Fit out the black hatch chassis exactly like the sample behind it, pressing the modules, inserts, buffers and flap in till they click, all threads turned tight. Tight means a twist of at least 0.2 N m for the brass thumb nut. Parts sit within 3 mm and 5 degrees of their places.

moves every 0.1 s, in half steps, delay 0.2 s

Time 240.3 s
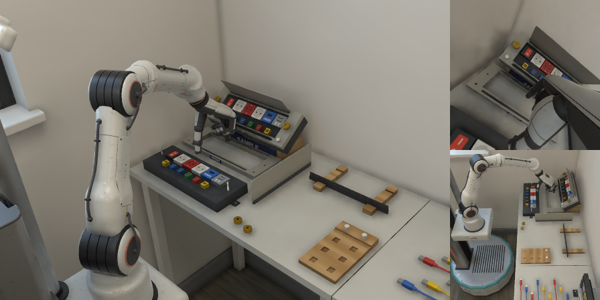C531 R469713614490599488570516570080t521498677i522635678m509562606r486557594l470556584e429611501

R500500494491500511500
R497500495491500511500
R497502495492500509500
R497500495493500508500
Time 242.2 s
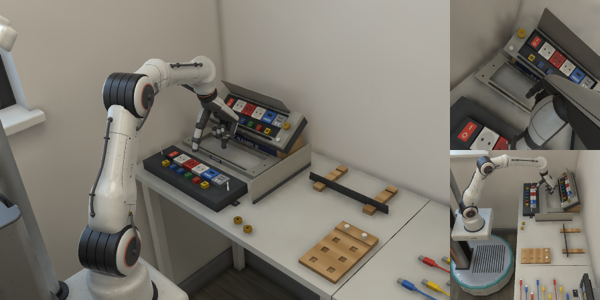C531 R467714612475593475566536566080t521498677i522635678m509562606r486557594l470556584e433616508

hold
R498516496
R495532493
R492532491
R491520489500502500500
R488508487
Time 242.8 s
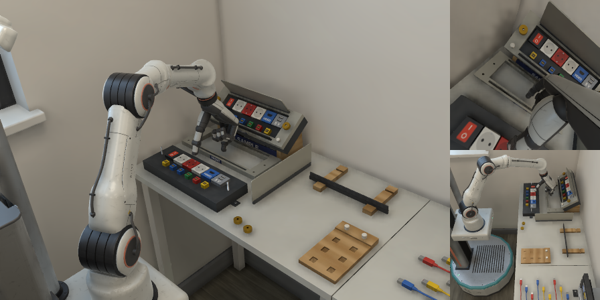C531 R467719611475593474566536566080t521498677i522635678m509562606r486557594l470556584e433616508

R485502481
R483498480
R482498481
R482498481i500497501
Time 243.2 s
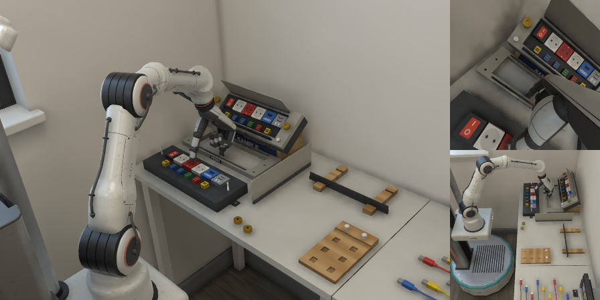C531 R464721608475593475567536565081t521498677i521637677m509562606r486557594l470556584e432614506

R482498479
R483498480
R483498483i500497501
R489498488
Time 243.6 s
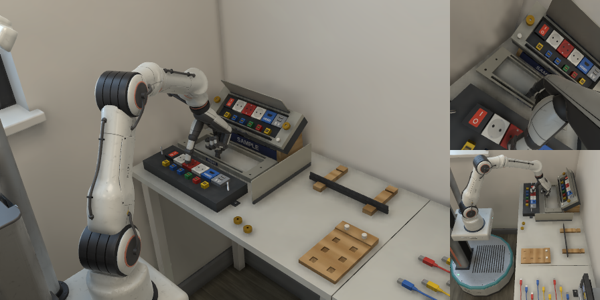C531 R460721604475593475567536565080t521498677i521636678m509562606r486557594l470556584e430612502

Ri500497500
Ri500497500
hold
Rt500497500i500502500
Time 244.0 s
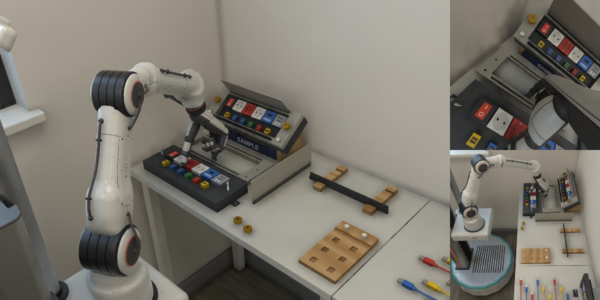C531 R458721603475593475567536565079t521498677i521634678m509562606r486557594l470556584e429611501

R504496501t500496500i500504500
R509492505i500504500
R509476505
R509462505501498498500
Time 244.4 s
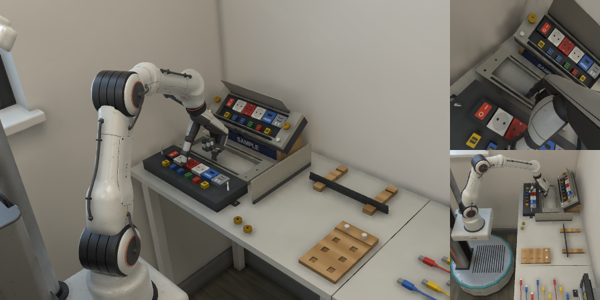C531 R459721604474593474567536565085t521494677i521638678m509562606r486557594l470556584e429612502

R510460506505500494500
R515468513512500486500
R530480526525500474500
R545492537534500464500
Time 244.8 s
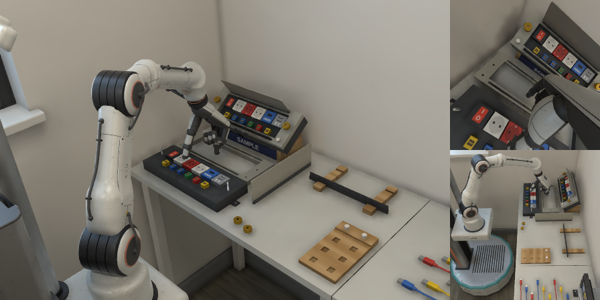C531 R462713606479595479568530567086t521494677i521639678m509562606r486557594l470556584e428611500

R541502535533500465500
R530512529531500471500
R524518524527500475500
R515522516520500480500
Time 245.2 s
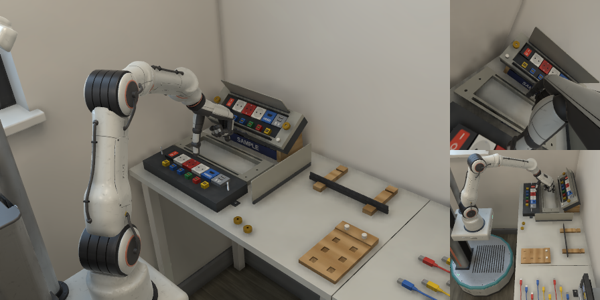C531 R471713615501600499571500570086t521494677i521639678m509562606r486557594l470556584e426609496

R508526509515500486500
R503520503509500492500
R501510498
R501502498501500498500
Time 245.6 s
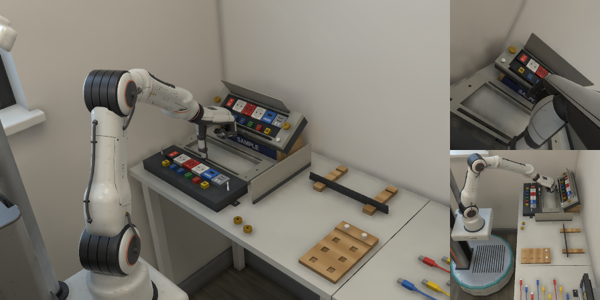C531 R475719619513598512570482569086t521494677i521639678m509562606r486557594l470556584e426609498

hold
hold
Rt500499500i500501500
R501502498500498500500t500494499i500506499
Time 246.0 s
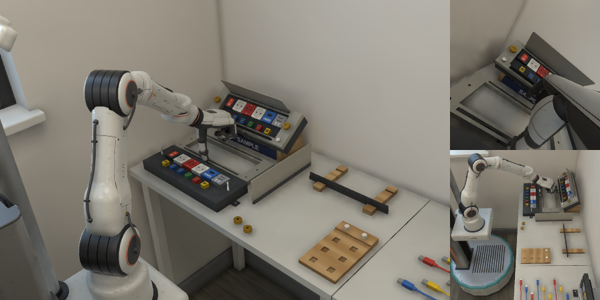C531 R475719619514598513570481569086t521494677i521639678m509562606r486557594l470556584e426610498

R503508500i500506499
R504516501495500503500
R504522501491500508500
R506524502488500514500
R506524502487500515500
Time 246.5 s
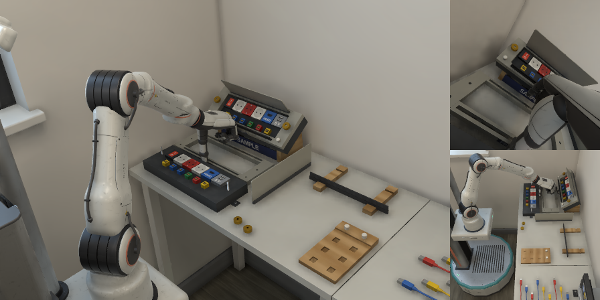C531 R476722620512599510570484570095t521488676i521645677m509562606r486557594l470556584e427611501

R506516502488500514500
R503510500492500509500
R501502498496500505500
hold
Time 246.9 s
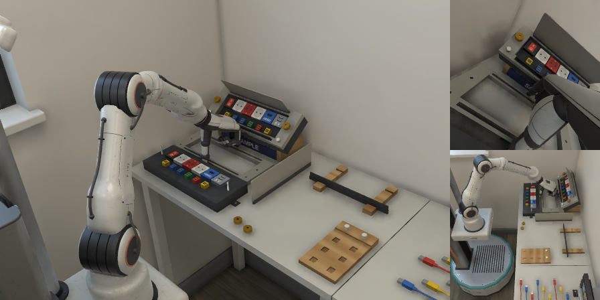C531 R476728620502600500571498571096t521486675i521645677m509562606r486557594l470556584e430614506

hold
Rt500502500
hold
Rt500503500
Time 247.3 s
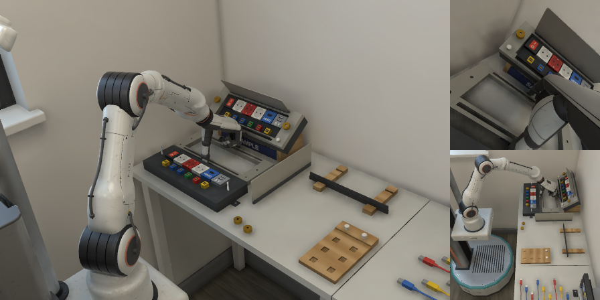C531 R476728620501600499571500571096t521486675i521645677m509562606r486557594l470556584e430614506

Rt501503501
Rt500506502i500493501
Rt500517504i500485504m500500499r500500499l500500499
R500498497t501535504i501468505m500500496r500500496l500500497
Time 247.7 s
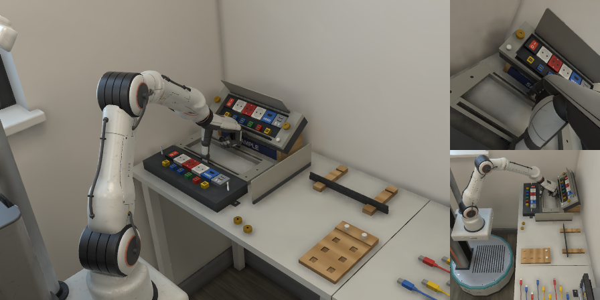C531 R476728620501600499571500571093t521488676i521644677m509562606r486557594l470556584e430614506

Rt502552501i502451503m500499495l501500496
Rt501553501i502448503m500500495r500500496l501501496
Rm500500495r500500496l501501496
Rm500500496r500500496l501501497
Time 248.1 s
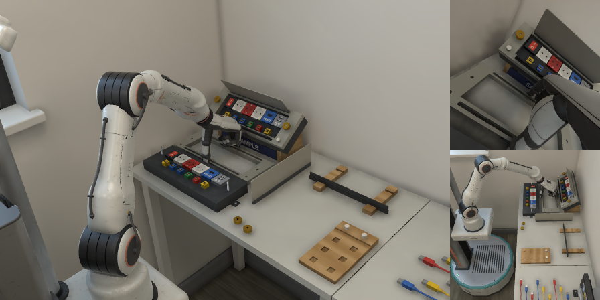C531 R476728620501600500571500571090t521491676i521643678m509561600r486557590l470556580e430614506

Rm500500496r500501496l500501497
Rm500500496r500501496l500501497
Rm500500496r499501496l500501497
Rm500500496r499501496l500501497
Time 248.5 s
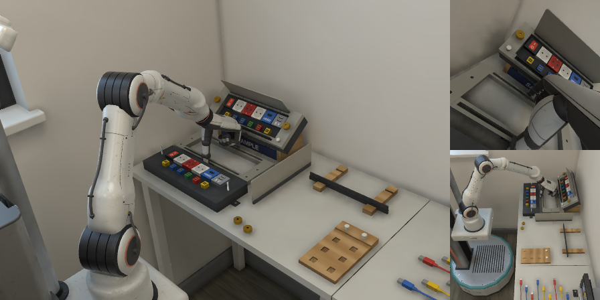C531 R476728620501600499571500571090t521491676i521643678m509562594r486558584l470558575e430614506

Rt501534503i501467504m500500498r500500499l500500499
Rt500508502i500492502m500500501r501500501l500500501
R501500498t500499500i500501500m500500503r501500502
Rt500499500i500501500r500500502
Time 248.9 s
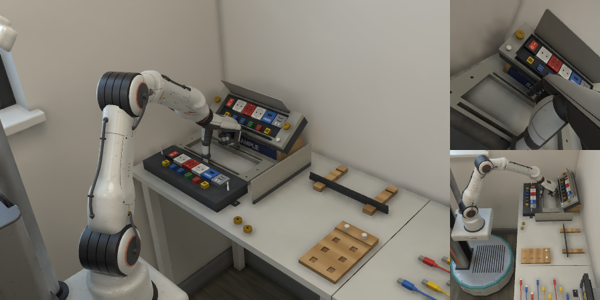C531 R476728620501600499571500571092t521490676i521643678m509562592r486558582l469558574e430614506

Rt500499500i500501500
Rt500499500i500501500
Rt500499500i500502500
hold
hold
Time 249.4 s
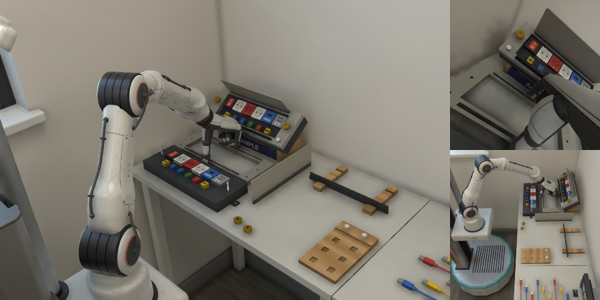C531 R476728620501600499571500571098t520486675i521647677m509562594r487558584l469558575e430614506

hold
hold
Rt501500500
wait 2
Rt500503501i500499501m500500508r500499507l501498507
Rt500508501i500495501m500500511r499499510l501497510
Rt500504501i500497501
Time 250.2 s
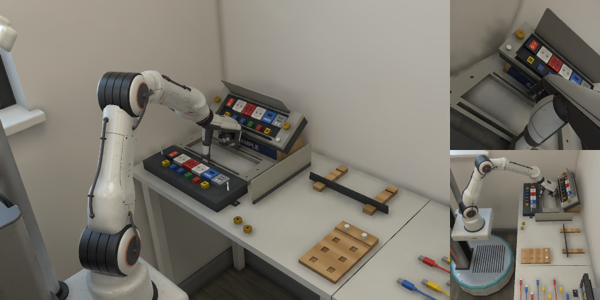C531 R476728620501600499571500571097t521486676i521647677m509561596r487557586l470557577e430614506

Rt500511503i500486504m500501503r500501502l500500502
Rt501528505i501467505m500500497r500501497l500501497
Rt501547504i502450504m500500495r500500496l501500496
Rt501552504i502449503m500500495r500500496l501501496
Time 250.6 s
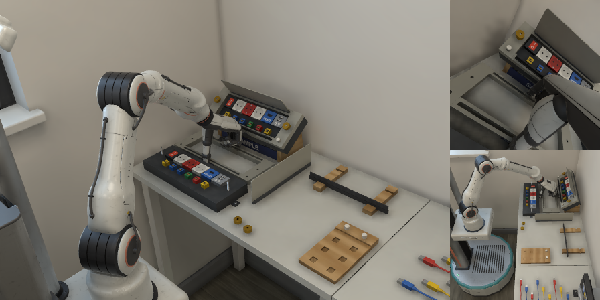C531 R476728620501600500571500571093t521488676i521643678m509562604r486557592l470556583e430614506

Ri502451502m500500495r500500496l501501496
Rm500500496r500501496
Rm500500496r500501496l500501497
Rm500500496r500501496l500501497
